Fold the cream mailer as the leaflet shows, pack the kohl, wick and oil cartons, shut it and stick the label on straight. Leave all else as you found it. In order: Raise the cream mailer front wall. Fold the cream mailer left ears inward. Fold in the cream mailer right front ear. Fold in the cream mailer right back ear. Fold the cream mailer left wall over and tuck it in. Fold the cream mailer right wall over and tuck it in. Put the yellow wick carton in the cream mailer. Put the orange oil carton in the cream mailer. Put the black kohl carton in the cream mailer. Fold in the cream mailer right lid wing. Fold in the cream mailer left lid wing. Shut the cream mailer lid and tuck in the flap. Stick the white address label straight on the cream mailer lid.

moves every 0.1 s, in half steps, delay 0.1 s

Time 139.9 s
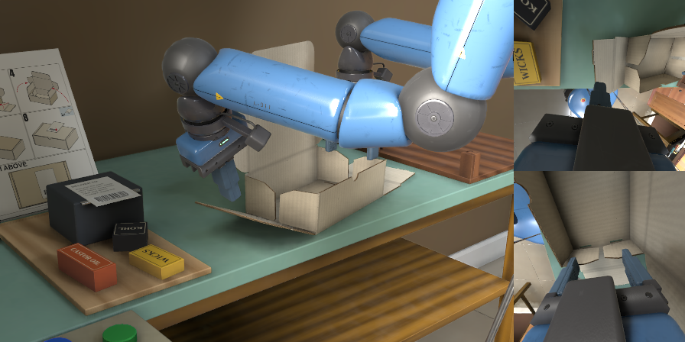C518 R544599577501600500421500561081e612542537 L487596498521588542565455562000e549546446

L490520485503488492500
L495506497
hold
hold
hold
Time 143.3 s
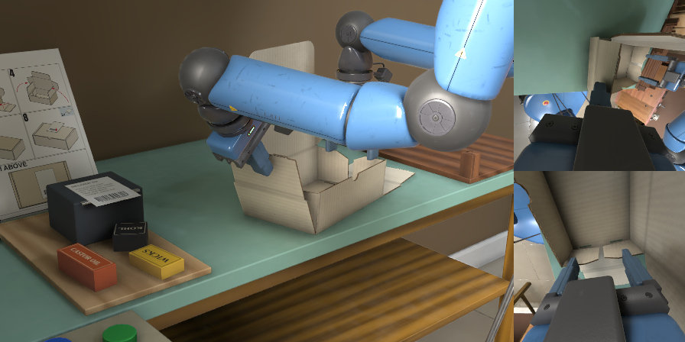C518 R544599577501600500421500561081e612542537 L501588518533575557551435556002e553546448

L500500502500500500540
L500500502500500500527
hold
hold
L499504508
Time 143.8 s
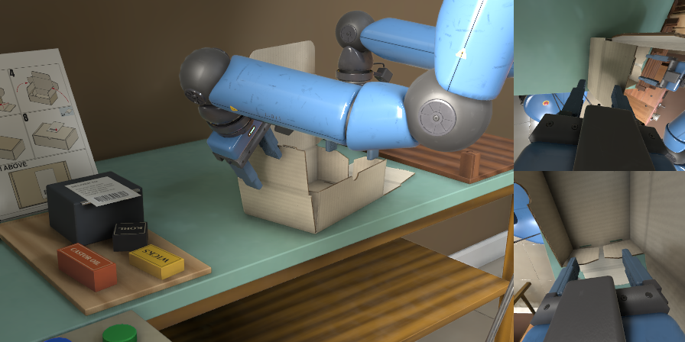C518 R544599577501600500421500561081e612542537 L501588518533575557551435556050e553546448

L500508516504500497500
L504516528505500495500
L510524539503502495500
L514526544
L522526543497500505500
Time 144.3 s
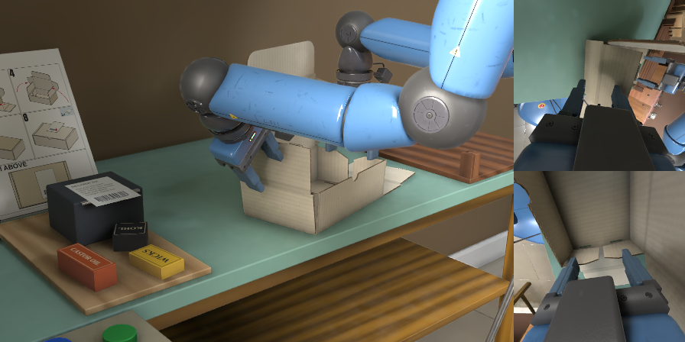C518 R544599576501600500421500561081e612542537 L503592525536573559550432554050e551546451

L526524539489498510500
L525520533484496514500
L520520527480496519500
L515518522479496523500
L508516517477496525500
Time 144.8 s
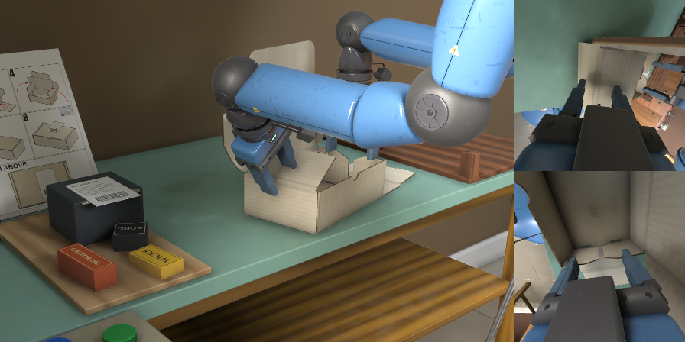C518 R544599577501600500421500561081e612542537 L509598533524583550556446563050e556546453

L504514512479494525500
L499516510482494527500
L497520508480494529500
L497522507482492531500
L495520505486492530500
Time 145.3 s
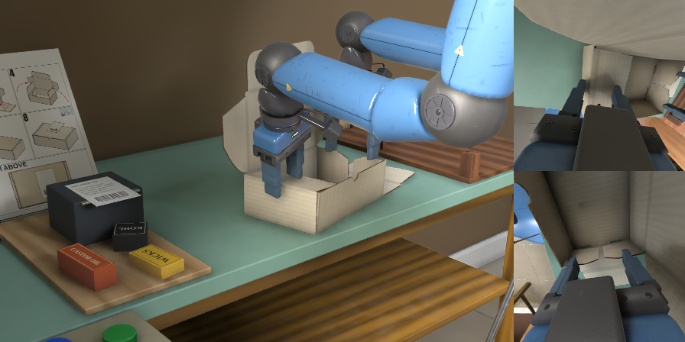C518 R544599576501600500421500561081e612542537 L510602536499594533563475574050e560547454

L493522505488492530500
L488524504492492531500
L484530500499492533500
L479534495507494531500
L479532493510496525500
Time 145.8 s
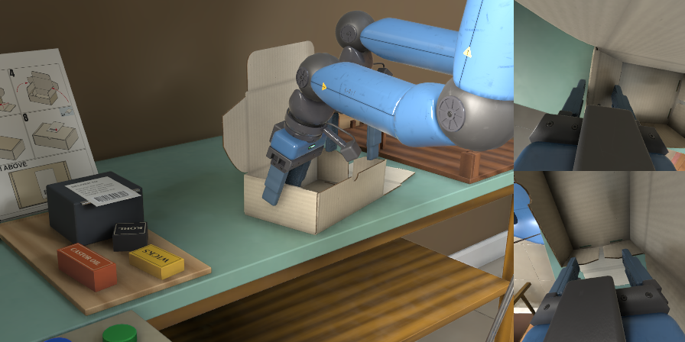C518 R544599576501600500421500561081e612542537 L507608536469591527561498579050e565548450

L481528493509498519500
L487520496506500511500
L494510499503500504500
hold
hold
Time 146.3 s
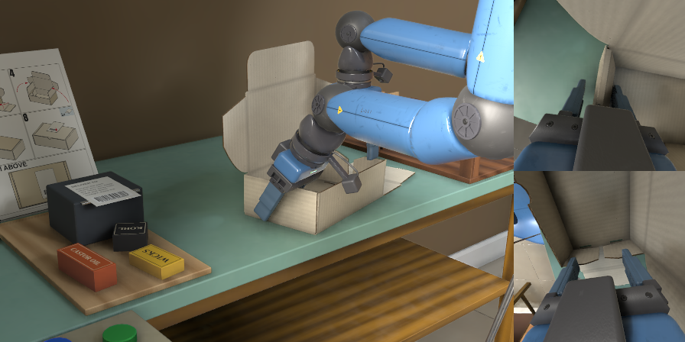C518 R544599576501600500421500561081e612542537 L504612535458585532560500580050e567548447

L498502500500500500460
L498502500500500500460
L498502500498500500460
L496502499498500500460
L493504497498500500470
hold
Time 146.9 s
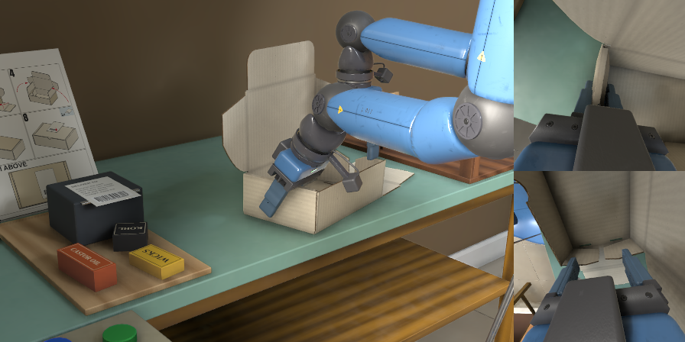C518 R544599577501600500421500561081e612542537 L504611535459584535561496579020e567548446

L498506500496498501500
L498500502505498495500
hold
L498498502491498505500
L498498500482498513500
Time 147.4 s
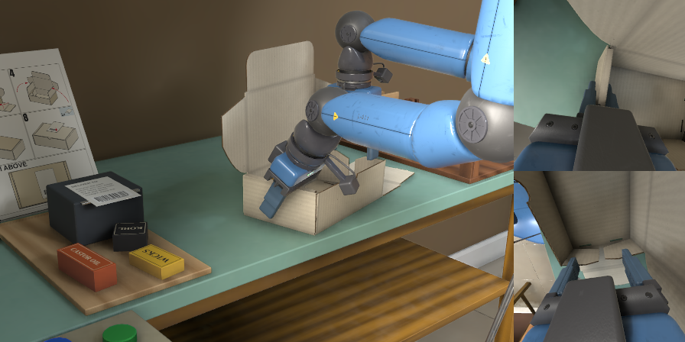C518 R544599577501600500421500561081e612542537 L504612535461584538561493579016e567549446

L496504499478498515500
L496506499482500513500
L496506499485500510500
hold
hold
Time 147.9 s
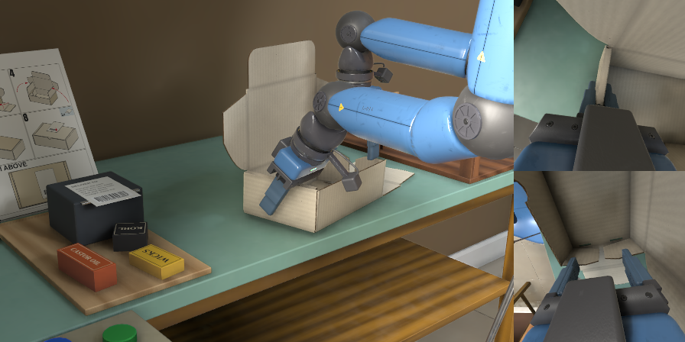C518 R544599577501600500421500561081e612542537 L504611535456584531561502580016e567548447

L498508500496500503500
L501508504503500495500
L501504506511500490500
L503500510514500488500
L503496508503500495500
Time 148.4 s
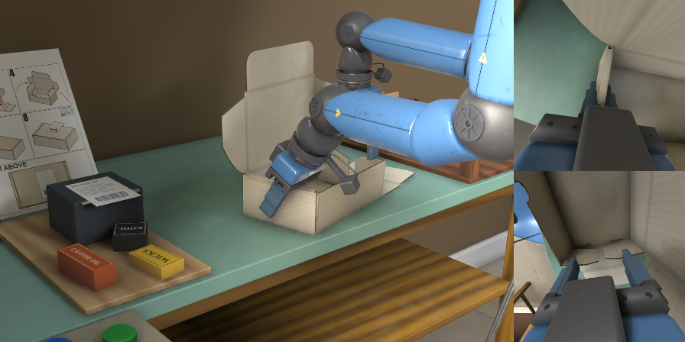C518 R544599576501600500421500561081e612542537 L504612534460584536560495580013e567549446

L501498504492500503500
L501498504487500508500
L500502502485500510500
L500504502487500508500
hold
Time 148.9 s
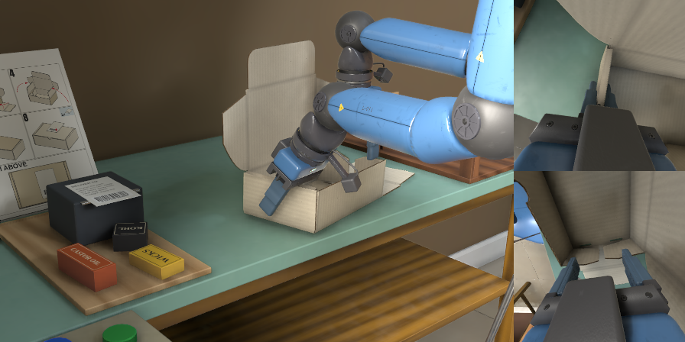C518 R544599577501600501421500561081e612542537 L504611534455584530561504579013e567548448

hold
L498512500491498505509
L500518500492498503500
L500522498
L501524496490498503500
L505530495490500501509
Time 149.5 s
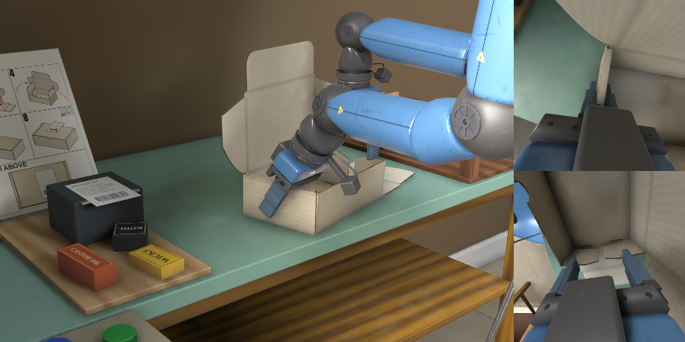C518 R544599576501600500421500561081e612542537 L503612534455584529560505580014e567548448

L507538493
L509542491494498499509
L510548488
hold
L507540491496500503500
